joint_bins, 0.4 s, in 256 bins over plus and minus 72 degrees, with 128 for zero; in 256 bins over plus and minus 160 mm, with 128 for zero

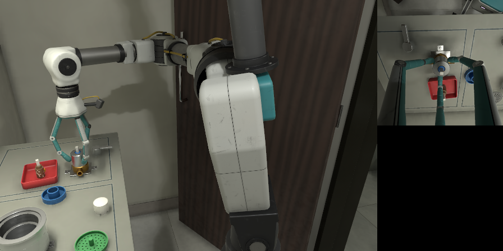R joints 92 61 -81 106 -93 91 144, 520 -248 48, 0 2 -100, 16 99 2, 43, tips 0 -25 199, 25 16 200, -25 15 199. Torso joints 207. Base. Camera 88 512 548, 10 -89 -44, -99 -12 0

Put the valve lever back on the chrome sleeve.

129 128 129 128 129 130 128 82 128 121 129 132 130 128 124 130 128 128 128 128 128
